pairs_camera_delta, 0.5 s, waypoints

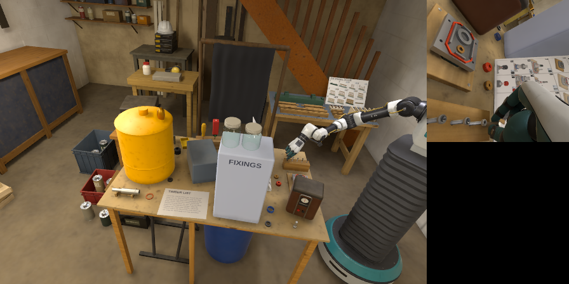R 495 101 1555, -39 65 65, -55 40 -73, 0, tips 15 37 124, 16 55 126, 6 44 70, -10 40 62, -21 40 56. Base. Camera 1038, 5 -82 -57

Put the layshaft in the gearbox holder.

position x=+1 y=-7 z=-5 rotation rx=-0.1 ry=-0.4 rz=+0.1 thumb thumb_x=+1 thumb_y=+12 thumb_z=-4 index index_x=+2 index_y=-12 index_z=-5 middle middle_x=+0 middle_y=+0 middle_z=-6 ring ring_x=-1 ring_y=+1 ring_z=-5 little little_x=+0 little_y=+1 little_z=-4 | base forward=+0 left=+0 turn_left=+0.1
